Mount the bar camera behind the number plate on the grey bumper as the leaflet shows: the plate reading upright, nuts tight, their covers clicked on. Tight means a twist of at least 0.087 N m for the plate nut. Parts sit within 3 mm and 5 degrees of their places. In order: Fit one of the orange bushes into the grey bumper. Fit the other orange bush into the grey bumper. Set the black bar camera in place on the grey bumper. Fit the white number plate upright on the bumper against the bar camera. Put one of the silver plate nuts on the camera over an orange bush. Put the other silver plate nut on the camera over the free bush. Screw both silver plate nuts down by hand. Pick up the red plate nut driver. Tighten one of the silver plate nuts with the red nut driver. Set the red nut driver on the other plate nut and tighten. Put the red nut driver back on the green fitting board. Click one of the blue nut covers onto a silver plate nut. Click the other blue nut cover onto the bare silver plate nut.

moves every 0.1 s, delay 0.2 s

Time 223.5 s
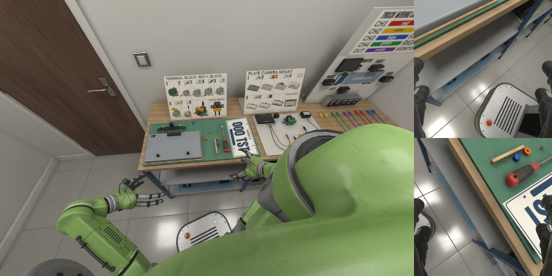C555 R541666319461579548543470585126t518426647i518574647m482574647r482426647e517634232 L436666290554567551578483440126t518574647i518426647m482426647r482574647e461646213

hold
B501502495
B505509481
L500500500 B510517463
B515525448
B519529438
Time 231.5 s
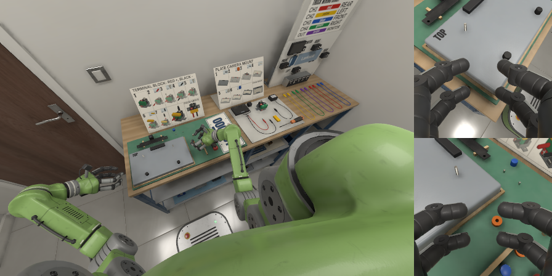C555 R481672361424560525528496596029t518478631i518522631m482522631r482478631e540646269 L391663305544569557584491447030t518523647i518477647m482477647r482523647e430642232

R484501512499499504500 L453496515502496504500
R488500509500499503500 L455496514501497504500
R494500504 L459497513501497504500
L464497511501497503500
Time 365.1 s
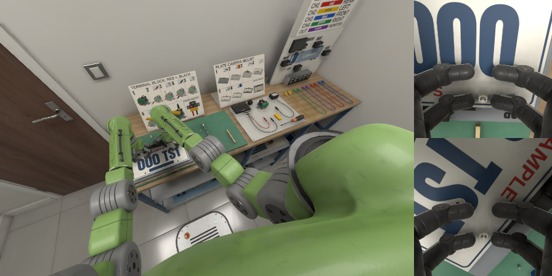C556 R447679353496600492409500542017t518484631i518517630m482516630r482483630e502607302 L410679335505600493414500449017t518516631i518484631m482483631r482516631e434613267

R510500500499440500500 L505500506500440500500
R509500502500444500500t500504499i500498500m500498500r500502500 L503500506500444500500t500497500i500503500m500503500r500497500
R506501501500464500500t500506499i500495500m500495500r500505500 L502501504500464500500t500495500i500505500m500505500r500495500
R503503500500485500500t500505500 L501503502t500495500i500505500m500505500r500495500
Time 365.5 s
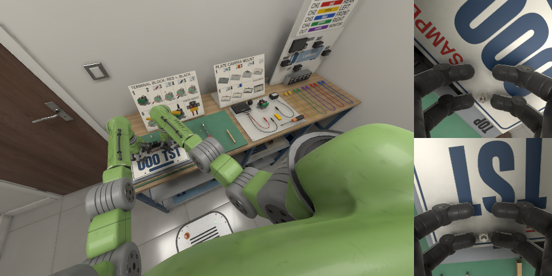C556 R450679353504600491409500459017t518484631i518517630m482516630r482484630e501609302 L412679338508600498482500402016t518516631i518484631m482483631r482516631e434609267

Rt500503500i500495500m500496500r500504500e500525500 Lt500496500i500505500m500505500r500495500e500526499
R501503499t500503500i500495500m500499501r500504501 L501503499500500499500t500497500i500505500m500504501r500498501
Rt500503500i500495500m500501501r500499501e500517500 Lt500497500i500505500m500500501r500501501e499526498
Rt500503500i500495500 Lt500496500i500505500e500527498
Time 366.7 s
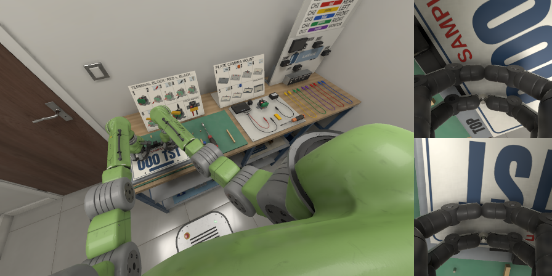C555 R450680353503600493410500457000t518492630i518506630m482511629r482489629e501618302 L412680339508600499483500401000t518507630i518495630m482489629r482511629e433609267

R492502500499561500500 L494502492499561500500
R493502502499561500500 L493502493499562500500
R494503504500562500500 L492502495499562500500
R495503505500562500500 L492502497500562500500
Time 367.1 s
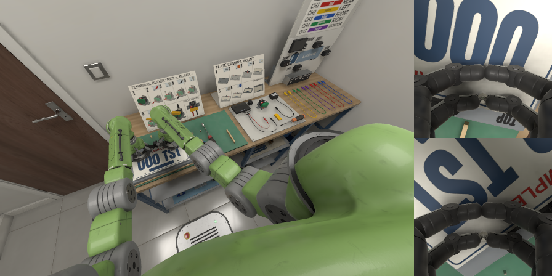C555 R446680353497600492408500539000t518492630i518506630m482511629r482489629e501615302 L410680336504600493415500447000t518508630i518494630m482489629r482511629e433611268

R496502506500562500500 L492502499500561500500
R498502507499562500500 L491502501499561500500
R500503508500561501500 L492502503499561501500
R501503508500562501500 L493502504499562501500
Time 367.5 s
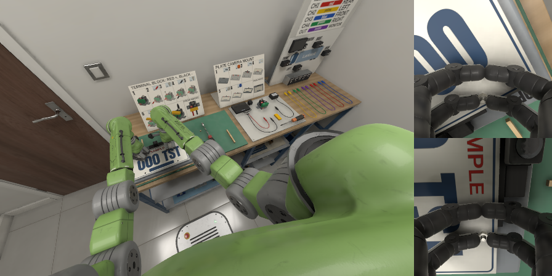C555 R444680356492600497470500595000t518492630i518506630m482511630r482489630e502612302 L406680336498600493404500529000t518508630i518494630m482489629r482511629e434615267

R503503507500562500500 L494502505500562501500
R505503507500562500500 L495502506500562501500
R506502506500561500500 L497502507500561501500
R507502505501557500500 L499502507500557501500
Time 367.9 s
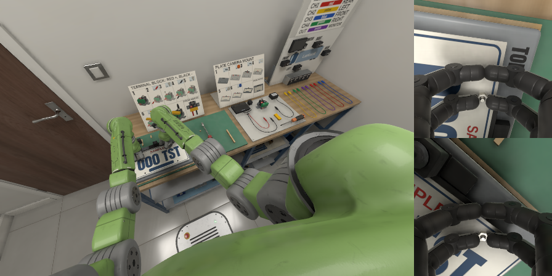C555 R444680360493600504552500585000t518492630i518506630m482511629r482488629e501609301 L403680338493600497460500592000t518508630i518494630m482489629r482511630e433619267

R505502503501538500500 L500502505500538501500
R503502501500516500500 L500502502500516500500
R501500500500504500500t500498500i500502499m500501500r500501500 L500500500500504500500t500502500i500499500m500501500r500499500
R501498500t500494501i500507501m500503501r500497501 L500498499t500506501i500493501m500497501r500503501
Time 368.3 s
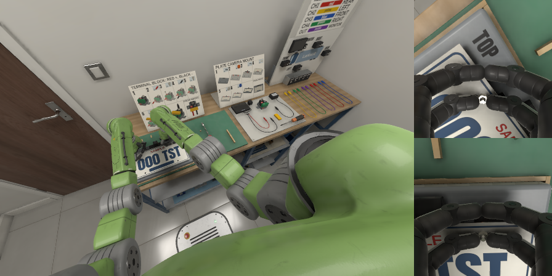C555 R447680362497600508593500538000t518492630i518506630m482511629r482489629e501607301 L403680341492600502523500597000t518508630i518494630m482489629r482511630e434622267

Rt500492501i500510501m500505501r500495501 Lt500508501i500490501m500495501r500505501
Rm500505501r500495501e501511499 Lt500507500i500491501m500495501r500505501e499508503
Rt500496500
Lm500497501
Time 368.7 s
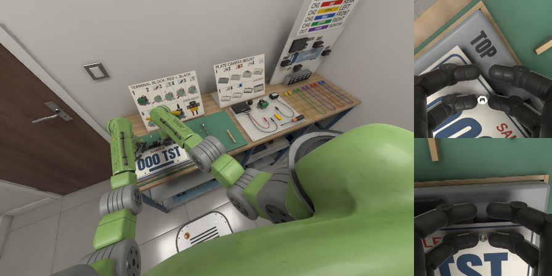C556 R447679361497600508593500536011t518486631i518513631m482514630r482486630e502606301 L403680340492600502524500597011t518514631i518487631m482486630r482514630e434622266

L501499499
Lm500499500
R500499499500497500500
R498499497500477500500
R495499495500455501500
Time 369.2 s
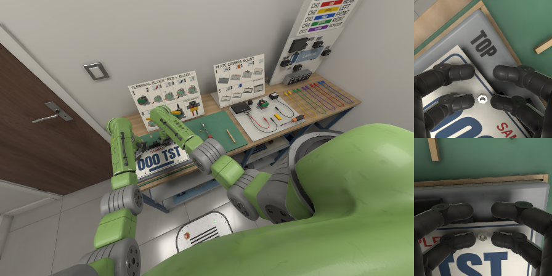C556 R447679361497600508593500536017t518483631i518516631m482516631r482484630e502609301 L403679340492600502524500597017t518517630i518484631m482483630r482516631e434624266

R495500493500443501500
R496499492500440500500
R498499491500440500500
R499499490500440501500
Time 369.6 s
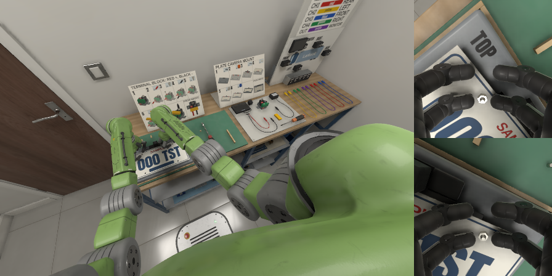C556 R445679359493600504554500584017t518483631i518516631m482516630r482484631e502611300 L403679340492600502524500597017t518517630i518484631m482483630r482517631e434624266

R501500490500441501500
R503500491500440500500
R504499491500440500500
R506499492500440500500
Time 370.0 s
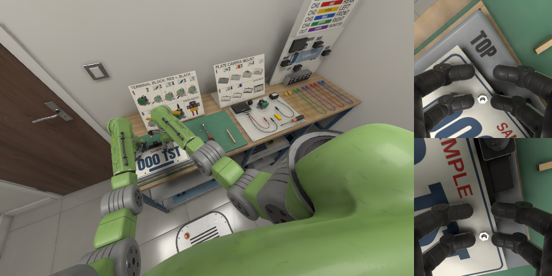C556 R444679356491600498473500596017t518483631i518516631m482517631r482484631e503612300 L403679340492600502524500597017t518517630i518484631m482483630r482517631e434624266

R507499493500441500500
R508499495499441500500
R509500497499440500500
R510500499500441500500
